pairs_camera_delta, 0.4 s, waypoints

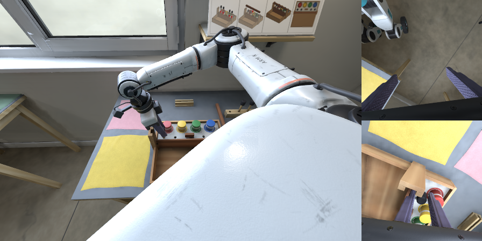R -81 46 545, 25 56 79, -29 -73 62, 34. L -457 281 142, 0 64 77, -74 51 -43, 128. Base. Head -42 50. Camera 552, 0 -64 -77

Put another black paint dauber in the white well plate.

R: position x=+0 y=-35 z=-39 | base forward=+0 left=+0 turn_left=+0.0
